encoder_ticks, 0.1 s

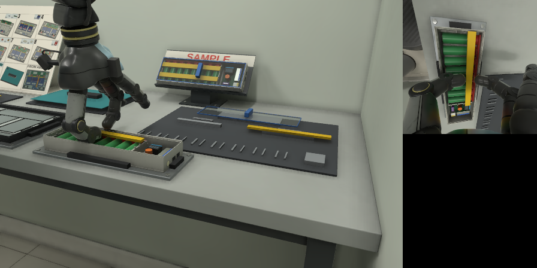R joints -1 22 16 143 -2 7 -29, 467 141 37, 13 13 -98, 67 72 18, 17, tips 0 -21 157, 30 120 161, 0 20 160, -30 122 159. Torso joints 449. Base. Camera 397 -522 269, 37 86 -34, 92 -39 2
2034,2293,2227,3677,2020,2127,1719,17,0,-21,157,30,120,161,0,20,160,-30,122,159,449,0,0,2048

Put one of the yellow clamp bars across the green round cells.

2030,2285,2225,3671,2021,2146,1722,18,0,-22,158,30,123,158,0,20,160,-30,123,158,449,0,0,2048
